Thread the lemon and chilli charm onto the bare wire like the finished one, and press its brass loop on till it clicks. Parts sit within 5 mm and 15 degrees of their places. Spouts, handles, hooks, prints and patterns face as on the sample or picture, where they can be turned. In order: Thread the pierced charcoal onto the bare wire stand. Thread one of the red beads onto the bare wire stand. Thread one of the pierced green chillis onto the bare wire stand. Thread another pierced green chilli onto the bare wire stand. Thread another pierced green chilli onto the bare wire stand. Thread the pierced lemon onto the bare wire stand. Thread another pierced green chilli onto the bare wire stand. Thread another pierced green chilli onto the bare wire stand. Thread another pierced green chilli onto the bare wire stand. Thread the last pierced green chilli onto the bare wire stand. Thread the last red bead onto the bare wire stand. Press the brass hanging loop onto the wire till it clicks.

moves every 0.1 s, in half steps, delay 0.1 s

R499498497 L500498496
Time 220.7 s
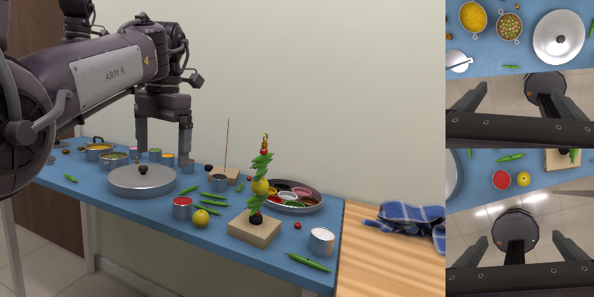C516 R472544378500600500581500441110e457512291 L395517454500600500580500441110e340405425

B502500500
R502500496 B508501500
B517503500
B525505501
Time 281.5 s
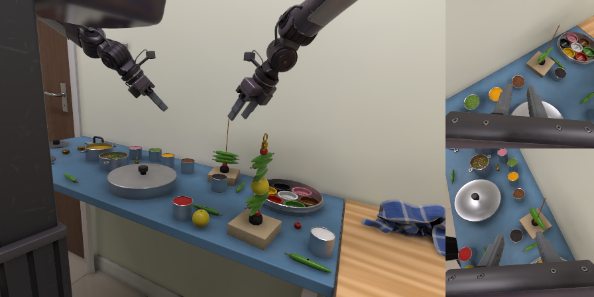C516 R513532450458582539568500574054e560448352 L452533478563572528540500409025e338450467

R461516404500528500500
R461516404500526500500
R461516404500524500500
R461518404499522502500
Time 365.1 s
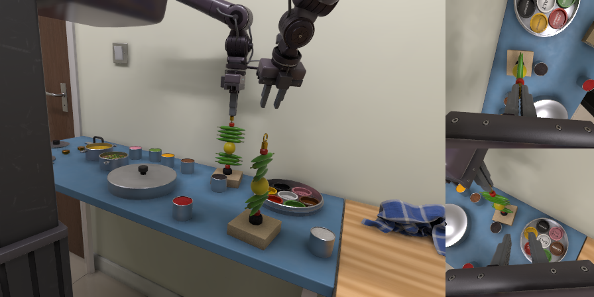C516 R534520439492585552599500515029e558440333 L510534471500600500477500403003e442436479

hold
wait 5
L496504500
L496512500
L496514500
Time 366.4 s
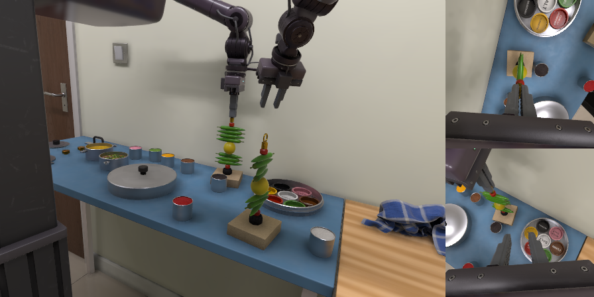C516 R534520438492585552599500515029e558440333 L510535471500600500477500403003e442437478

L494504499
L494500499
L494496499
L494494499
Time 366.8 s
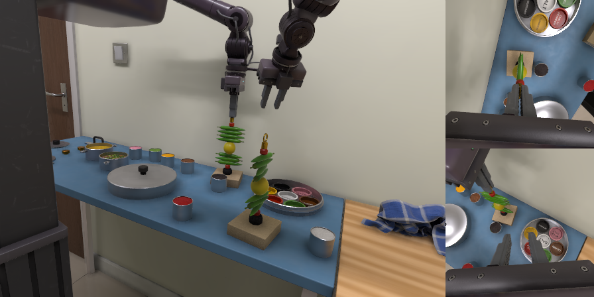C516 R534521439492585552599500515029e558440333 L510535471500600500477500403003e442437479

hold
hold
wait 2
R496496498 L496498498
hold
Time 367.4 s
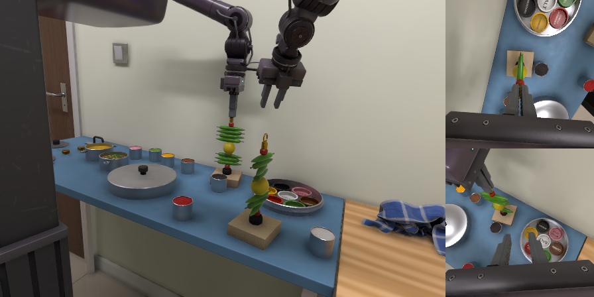C516 R534520439492585552599500515029e558440333 L510535471500600500477500403003e442436479

hold
hold
R497494501
hold
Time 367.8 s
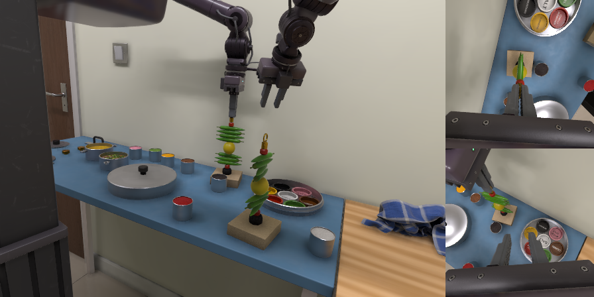C516 R534520439492585552599500515029e558440332 L510535471500600500477500403003e442436479

R496496498
R496498498
L496498498500500500540
L496498498500500500540
L496498500500500500540
L496498500500500500540
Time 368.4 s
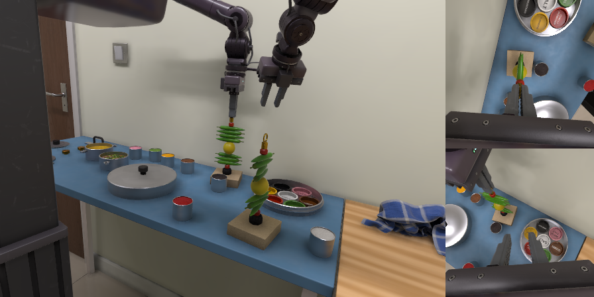C516 R534519439492585552599500515029e558440332 L510535471500600500477500403003e442436479

L496498498500500500540
L496498498500500500528
hold
hold
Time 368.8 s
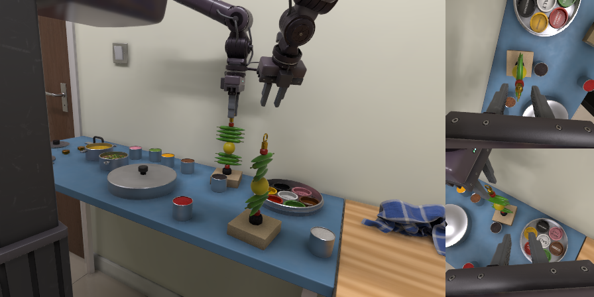C516 R534519439492585552599500515029e558440332 L510535471500600500477500403045e442436479

hold
hold
L496492500
L496466500
L489444499e494458503
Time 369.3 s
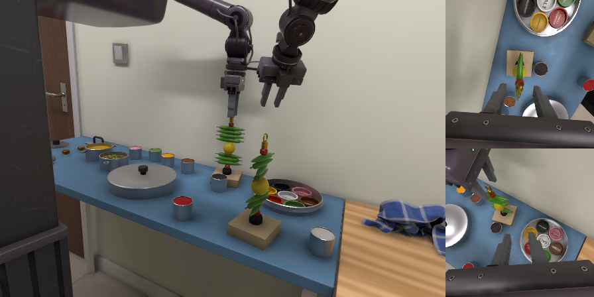C516 R534519439492585552599500515029e558440332 L510533471500600500477500403045e442436479

L466436491e476444514
L440438481e454448525
L417454473500498500500e443450528
L405474469e440464526
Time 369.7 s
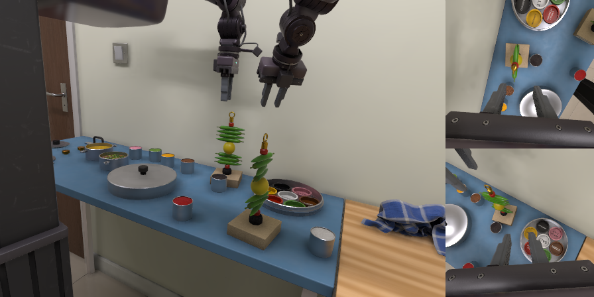C516 R534519439492585552599500515029e558440332 L504521469500600500477500403045e435425483

L412486470e444482524
L427490476
L444490481
L461494488
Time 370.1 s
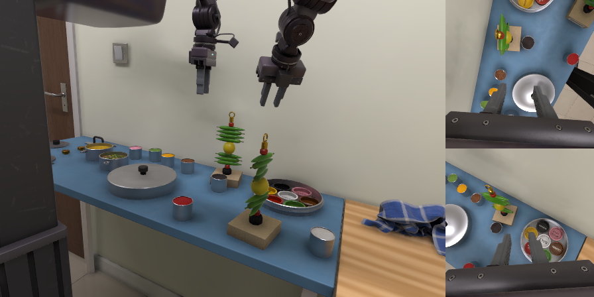C516 R534519439492585552599500515029e558440332 L484517462500600500478500403045e422420488

L481498494
hold
L496498498
hold
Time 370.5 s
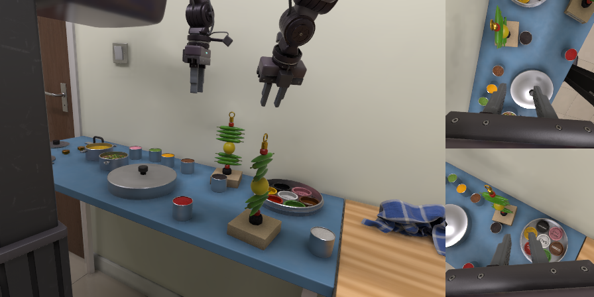C516 R534519439492585552599500515029e558440332 L481516461500600500477500403045e418419490

hold
hold
hold
hold
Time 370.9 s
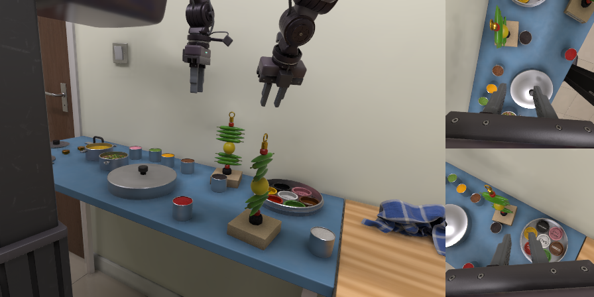C516 R534519439492585552599500515029e558440332 L480516461500600500477500403045e418419489

hold
hold
hold
hold
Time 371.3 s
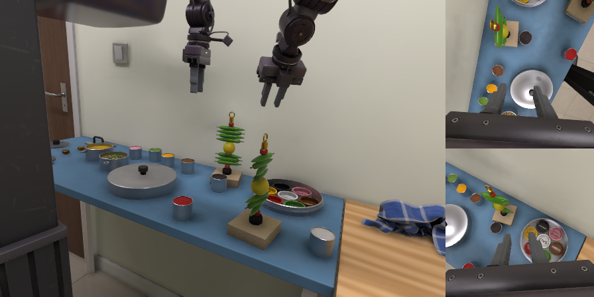C516 R534519439492585552599500515029e558440332 L480516461500600500477500403045e418419489

done
